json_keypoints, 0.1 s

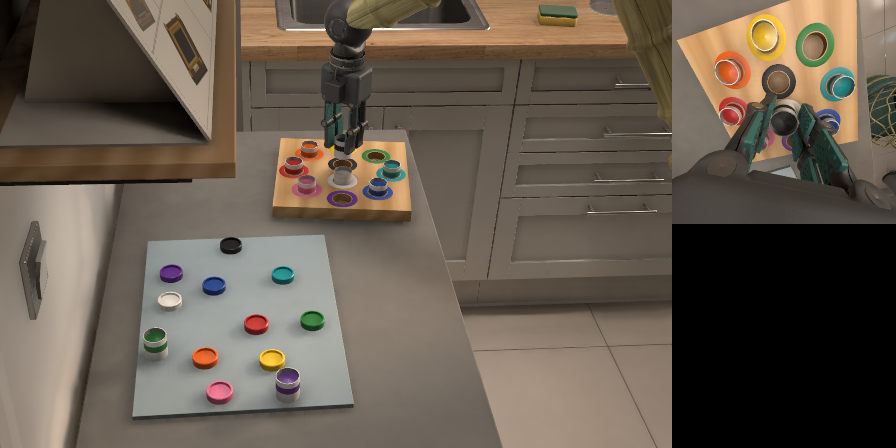R 540 -748 965, 0 1 -100, -62 78 0, 31. Camera 1083 715 1833, -28 -78 -56, -95 32 3
{"arm": {"points": [539.3, -748.6, 1085.0, 555.8, -767.9, 965.0, 523.8, -727.9, 965.1]}}

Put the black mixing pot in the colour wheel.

{"arm": {"points": [531.2, -771.8, 1079.7, 537.2, -779.8, 959.7, 524.4, -764.1, 959.8]}}
